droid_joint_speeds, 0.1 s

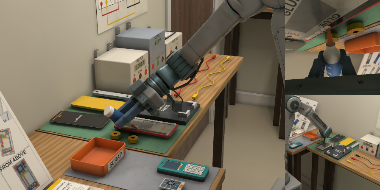R joints 4 11 -6 126 81 48 -125, 539 86 50, 49 66 -58, -80 60 0, 27. Torso joints 315. Base. Camera -79 926 539, 50 -78 -37, -85 -53 -2

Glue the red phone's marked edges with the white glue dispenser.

[0.03, -0.15, -0.02, 0.21, 0.00, 0.02, -0.08, 1.00, 0.000, 0.000, 0.000, 0.00]
